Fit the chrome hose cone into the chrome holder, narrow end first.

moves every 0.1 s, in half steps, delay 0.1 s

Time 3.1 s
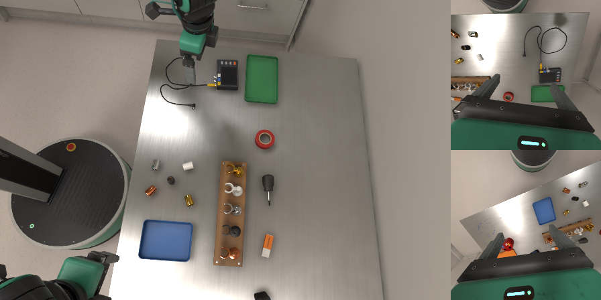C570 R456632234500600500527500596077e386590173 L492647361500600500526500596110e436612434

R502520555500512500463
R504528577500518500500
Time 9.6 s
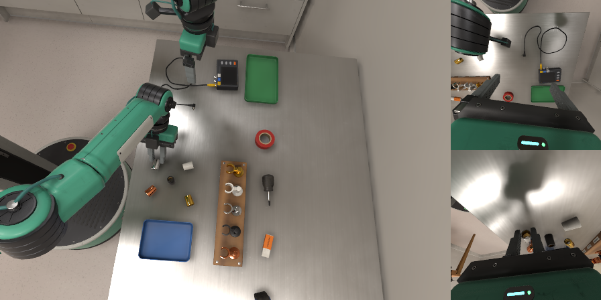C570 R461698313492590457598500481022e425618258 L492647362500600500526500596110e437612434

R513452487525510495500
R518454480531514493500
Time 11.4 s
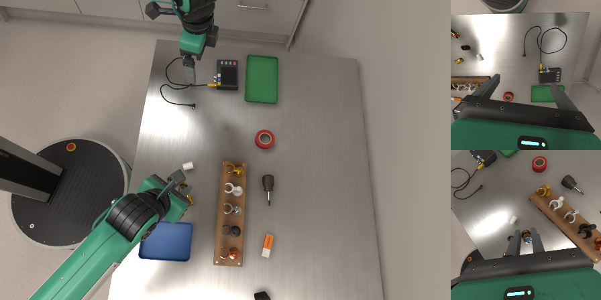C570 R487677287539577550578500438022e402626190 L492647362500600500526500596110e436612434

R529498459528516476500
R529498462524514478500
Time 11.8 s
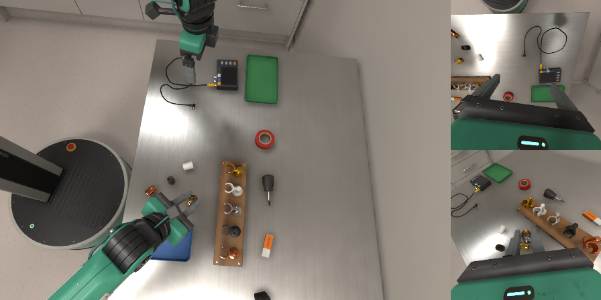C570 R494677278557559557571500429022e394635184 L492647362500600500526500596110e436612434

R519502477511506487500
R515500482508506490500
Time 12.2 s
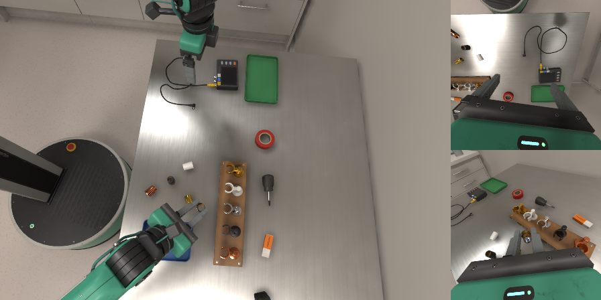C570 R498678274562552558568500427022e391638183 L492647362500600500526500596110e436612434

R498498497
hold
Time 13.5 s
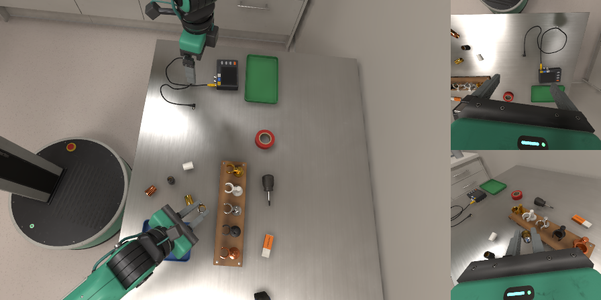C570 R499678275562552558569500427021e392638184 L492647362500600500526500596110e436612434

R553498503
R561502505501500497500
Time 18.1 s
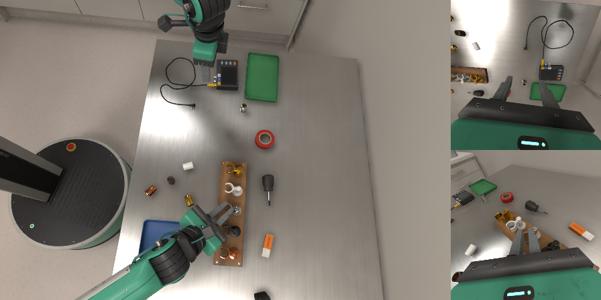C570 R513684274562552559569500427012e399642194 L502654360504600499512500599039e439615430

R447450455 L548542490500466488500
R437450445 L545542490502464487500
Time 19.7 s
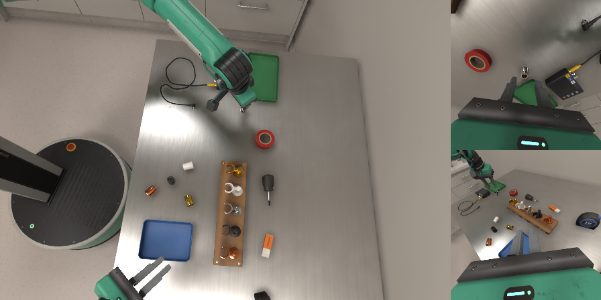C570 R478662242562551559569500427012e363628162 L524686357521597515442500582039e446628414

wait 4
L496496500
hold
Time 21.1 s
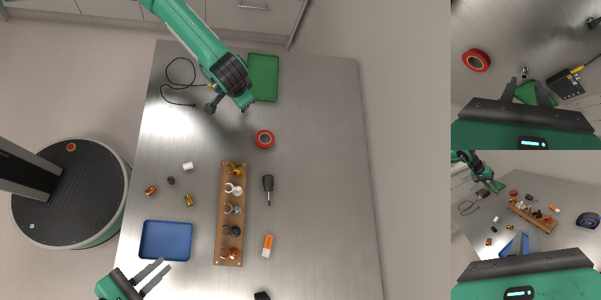C570 R478662242562551559569500427012e363628162 L525689357529593521442500582039e446629415

L503524501518502475500
L504520502517502474500
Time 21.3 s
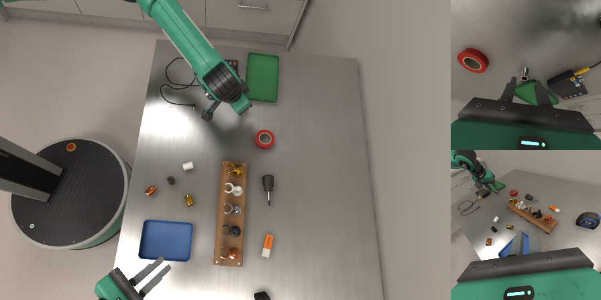C570 R478662242562551559569500427012e363628162 L525692357538589526443500582039e446630414

L505520504519500473500
L505522504518500475500
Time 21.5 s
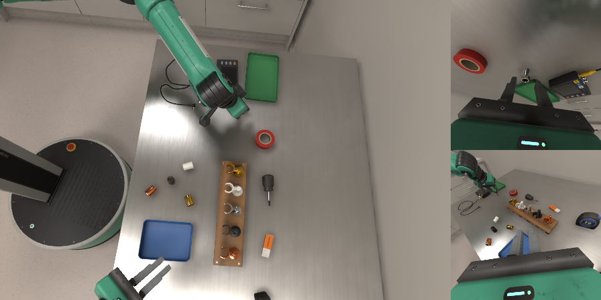C570 R478662242562551559569500427012e363628162 L526695357548581534443500582039e446632414

L505520504516500479500
L503514505511500484500
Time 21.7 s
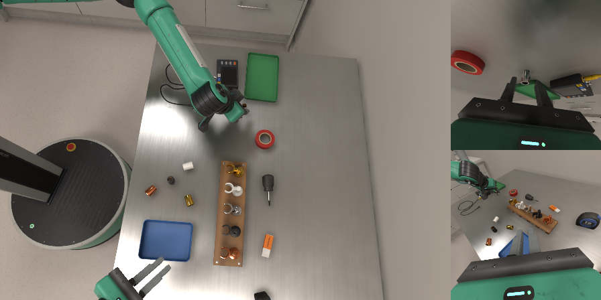C570 R478662242562551559569500427012e363628162 L527697358553577537443500582039e446633412

L502508503507500489500
L502508503507500491500
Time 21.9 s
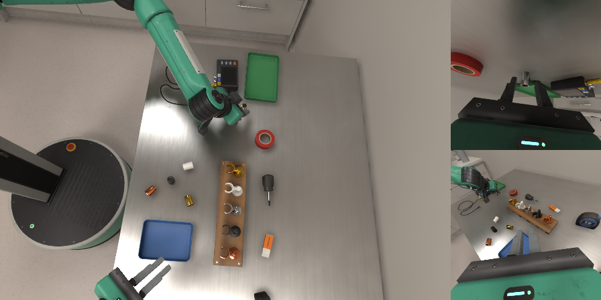C570 R478662242562551559569500427012e363628162 L527698358556573539443500582039e446634412

L502508503503500493500
L502508503502500496500
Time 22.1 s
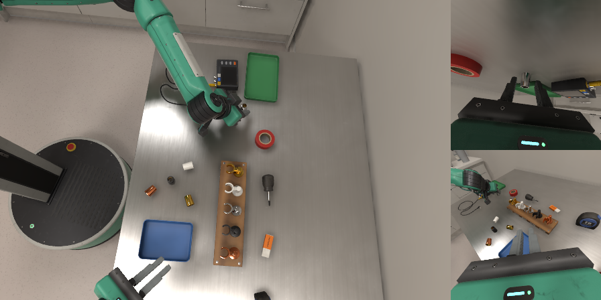C570 R478662242562551559569500427012e363628162 L528699358558571540443500582039e446635411

L502506503
L501504502
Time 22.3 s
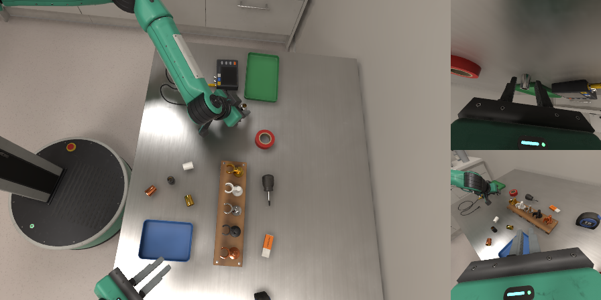C570 R478662242562551559569500427012e363628162 L528700358558571541443500582039e446635411

hold
hold
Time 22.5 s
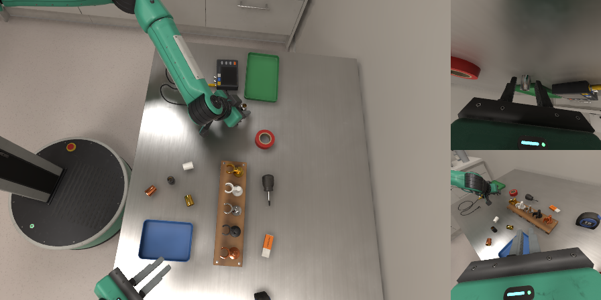C570 R478662242562551559569500427012e363628162 L528700359558571541443500582039e446635411

L498498501500500500460
hold
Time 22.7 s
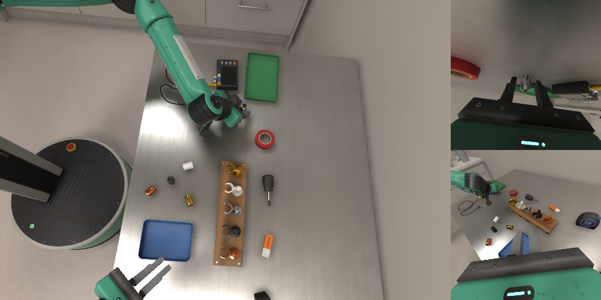C570 R478662242562551559569500427012e363628162 L528700359558571541443500582039e446635411

hold
hold
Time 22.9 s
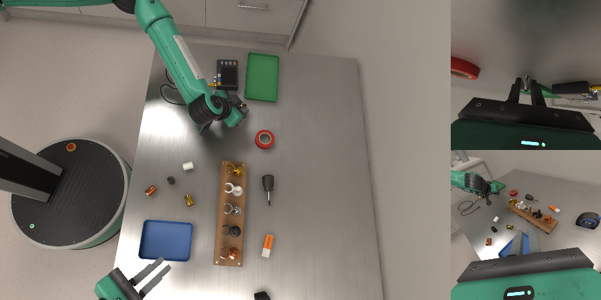C570 R478662242562551559569500427012e363628162 L528700359558571541443500582020e446635410

hold
hold
L495484499497500502500
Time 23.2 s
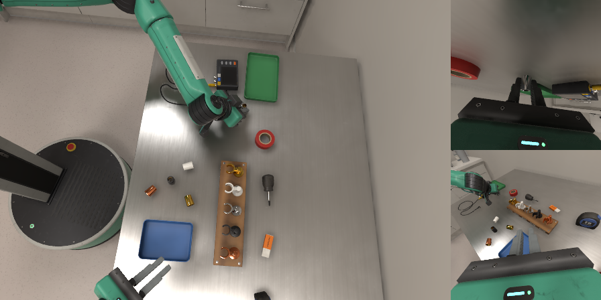C570 R478662242562551559569500427012e363628162 L528700359558571541443500582020e446635410

L490472494494498506500
R497498502 L486468492489496513500
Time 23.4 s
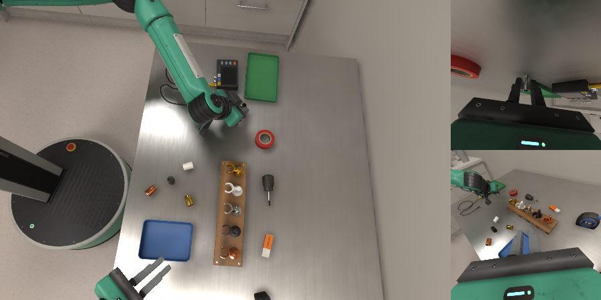C570 R478662242562551559569500427012e363628162 L528698358556573539442500582020e446634411

L481474488486494523500
L477480486480492528500
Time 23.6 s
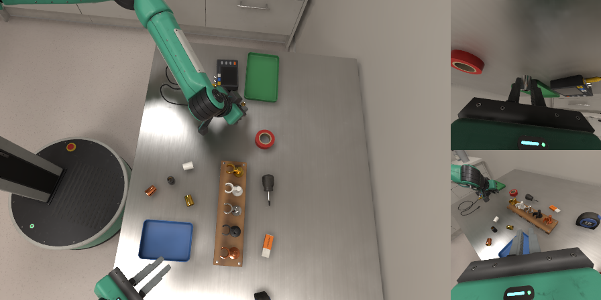C570 R478662242562551559569500427012e363628162 L525694356547581535440500580020e446633412

L475484485478490529500
L475488485475490529500
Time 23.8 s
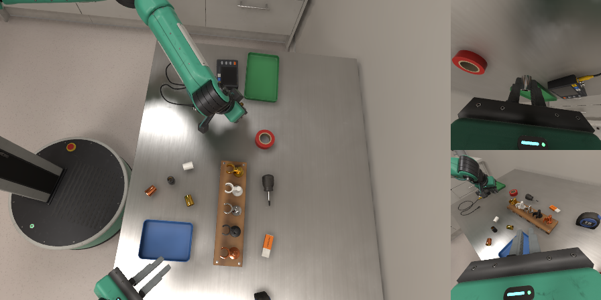C570 R478662242562551559569500427012e363628162 L523694355539586531438500578020e446632412

L474488483475490529500
L474492483475492529500
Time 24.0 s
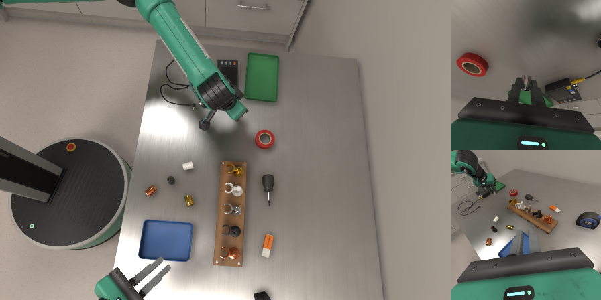C570 R478662242562551559569500427012e363628162 L521692353529593524435500576020e446631412

L474494483475492529500
L474496483474492527500
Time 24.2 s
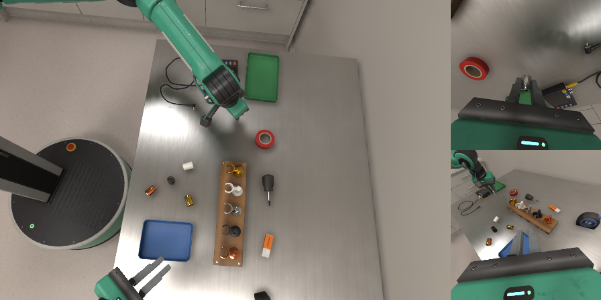C570 R478662242562551559569500427012e363628162 L518692351518597516433500574020e446632412

L474496483474490527500
L474498483474490527500
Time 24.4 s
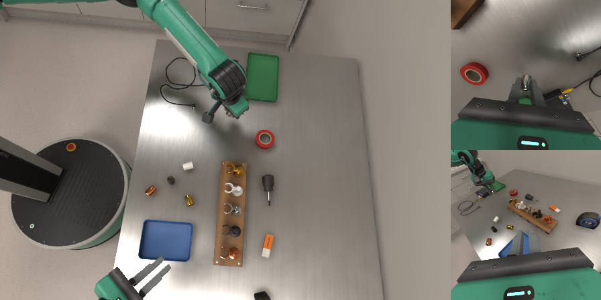C570 R478662242562551559569500427012e363628162 L516692349508599507431500572020e446633413

L474498483474492527500
L473500481473492525500
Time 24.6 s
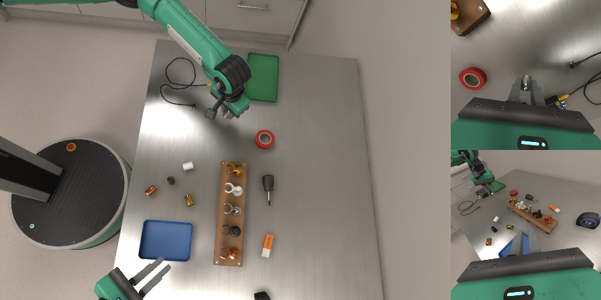C570 R478662242562551559569500427012e363628162 L513692347498600498428500570020e446634412

L473502481473492525500
L474504483470490525500
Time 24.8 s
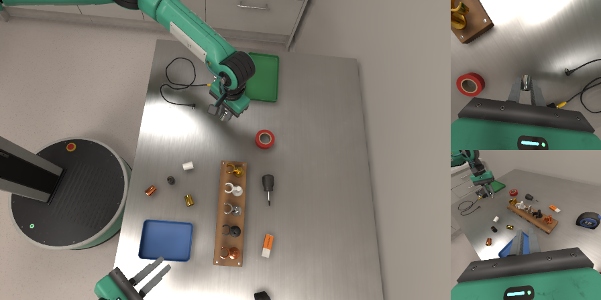C570 R478662242562551559569500427012e363628162 L510692345489599488426500568020e445635413

L474506483470490525500
L474506483472492524500
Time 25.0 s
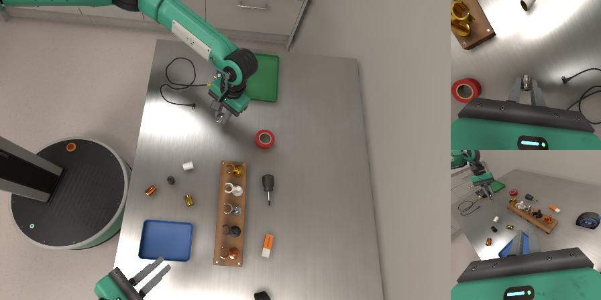C570 R478662242562551559569500427012e363628162 L508693343480595476424500565020e444638413

L474508483472492524500
L474512483469492523500
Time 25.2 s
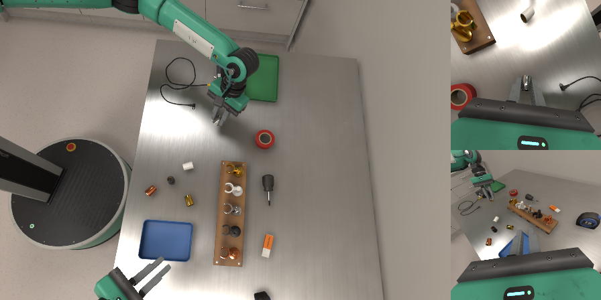C570 R478662242562551559569500427012e363628162 L504694341471588463422500562020e443641413

L475514485471492522500
L478514487476492519500
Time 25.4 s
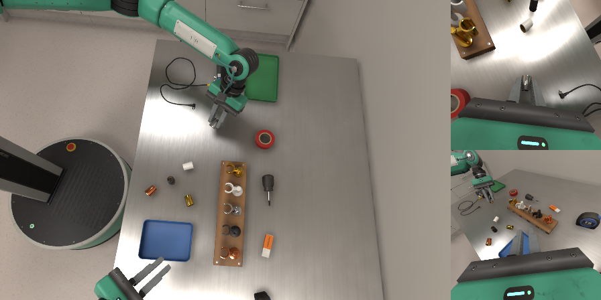C570 R478662242562551559569500427012e363628162 L503696340467583456420500560020e441644414

L484514489480494514500
L489512493486496508500
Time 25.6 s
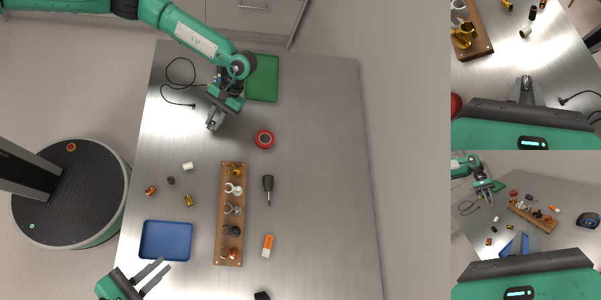C570 R478662242562551559569500427012e363628162 L501698338463577448419500558020e440646413

L490510494490498506500
L493510497
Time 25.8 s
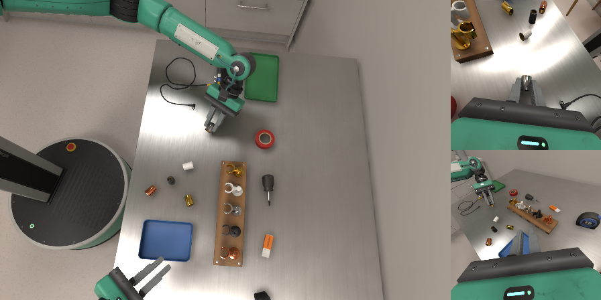C570 R478662242562551559569500427012e363628162 L500699338462574445418500558020e439648413

L493514497
L495512499
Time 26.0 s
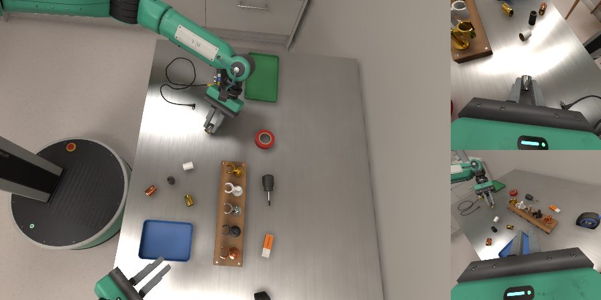C570 R478662242562551559569500427012e363628162 L500701338462574445418500558020e439649413

L497508499
hold
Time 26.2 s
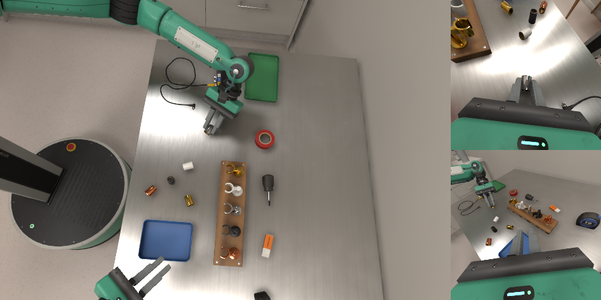C570 R478662242562551559569499427012e363628162 L500701338462574445418500558020e439649413

L498502501500500500519
hold
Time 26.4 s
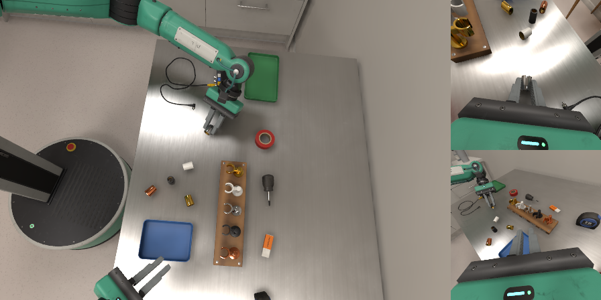C570 R478662242562551559569500427012e363628162 L500701338461574445418500558030e439649412

hold
L497498499502500499500
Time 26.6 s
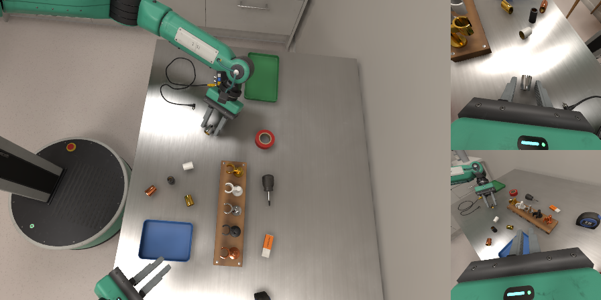C570 R478662242562551559569500427012e363628162 L500702338461574445418500558039e439649412

L497496502
L498490501505500497500
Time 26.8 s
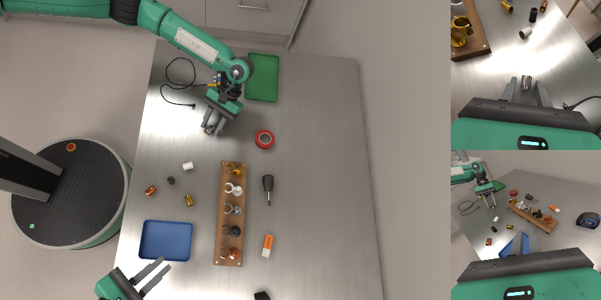C570 R478662242562551559569500427012e363628162 L500701338462574445418500558039e439649412

L498482501510500494500
L498482501516500488500
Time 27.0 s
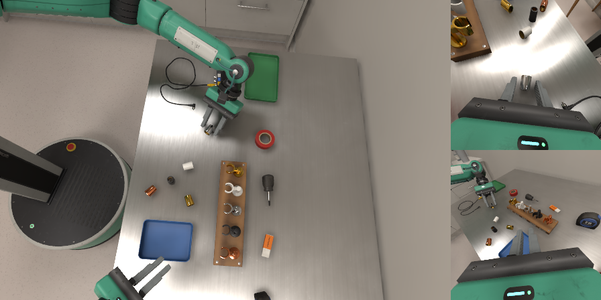C570 R478662242562551559569500427012e363628162 L500700338463577448418500557039e439648413

L498486501521500485500
L498488501526500482500
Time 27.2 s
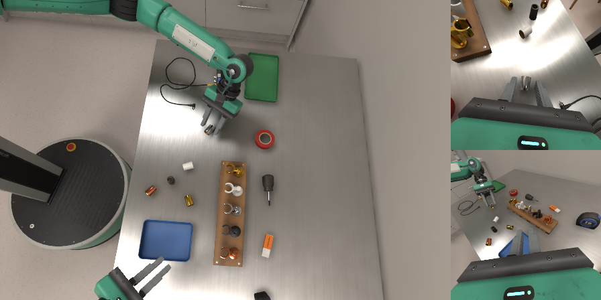C570 R478662242562551559569500427012e363628162 L500698338469584456418500557039e440646415

L501488502529500478500
L498488501529500478500
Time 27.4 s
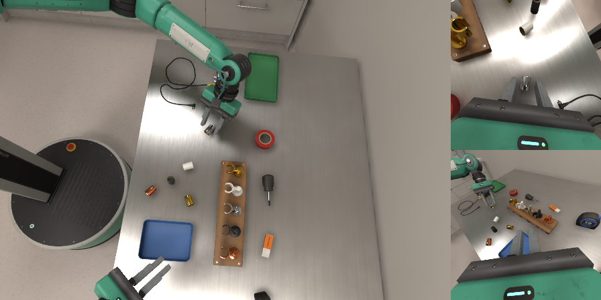C570 R478662242562551559569500427012e363628162 L500698338474589463418500557039e440643416

L498488501528500481500
L497490499530500480500
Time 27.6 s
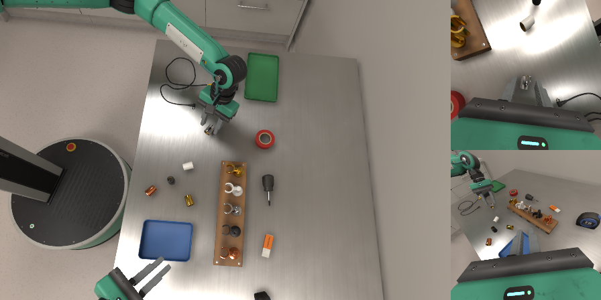C570 R478662242562551559569500427012e363628162 L500697338481594473418500557039e441641416

L498490497530500480500
L496488498526500482500
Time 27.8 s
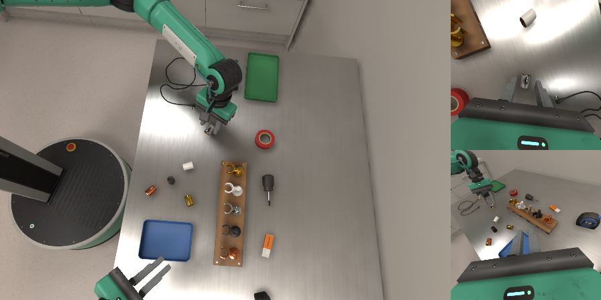C570 R478662242562551559569500427012e363628162 L500696338489598484418500557039e442639415

L496488498521500485500
L495490496516502488500
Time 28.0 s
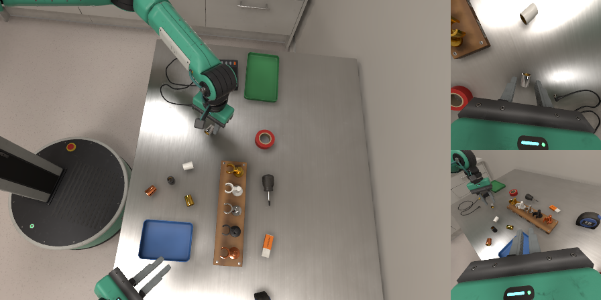C570 R478662242562551559569500427012e363628162 L500695337494600492418500557039e443638414

L495494496513502490500
L493494497510500494500
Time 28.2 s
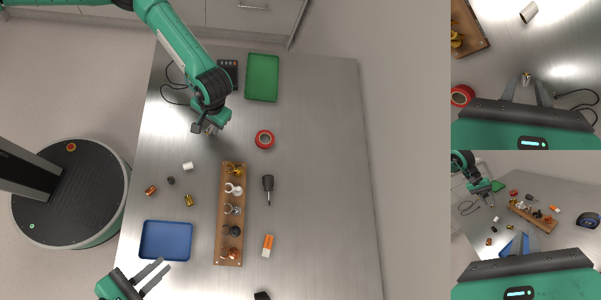C570 R478662242562551559569500427012e363628162 L499694337499600498418500558039e444637413

L493494497507500496500
hold
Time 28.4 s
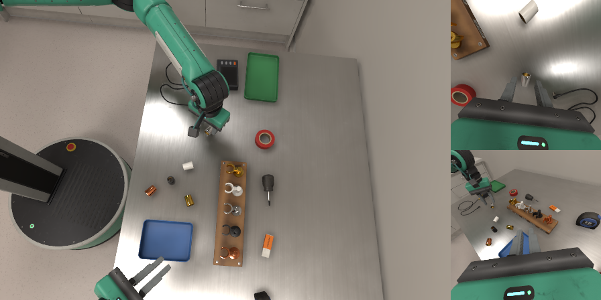C570 R478662242562551559569500427012e363628162 L499694336500600500418500558039e444636413

L498498501
hold
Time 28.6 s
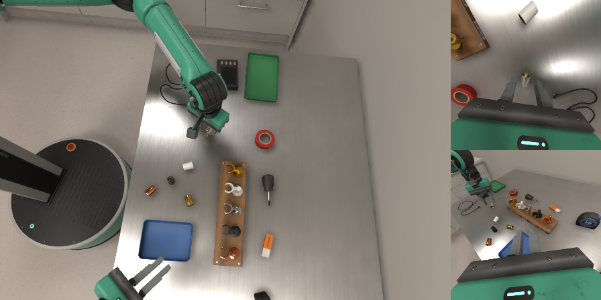C570 R478662242562551559569500427012e363628162 L499694336500600500418500558039e445636413

hold
hold
L497502499508500493500
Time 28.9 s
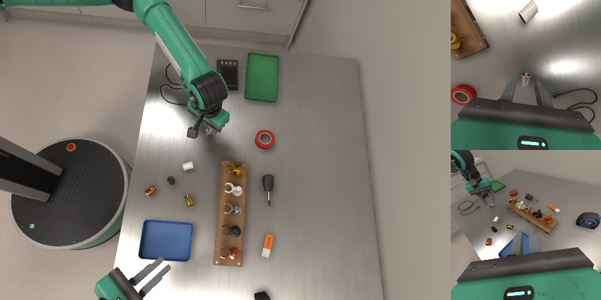C570 R478662242562551559569500427012e363628162 L499694336500600500418500558039e445636413

L496506498516500488500
L496510498523500484500
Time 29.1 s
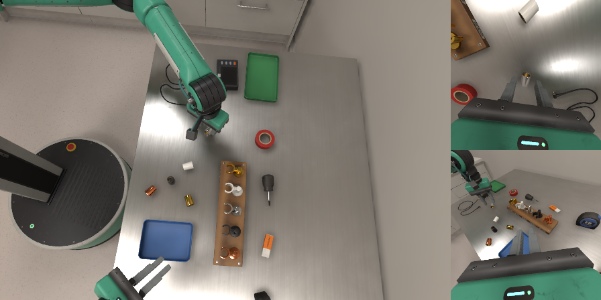C570 R478662242562551559569500427012e363628162 L499695336504600505418500558039e445636412

L496512498528498481500
L496514498532498479500
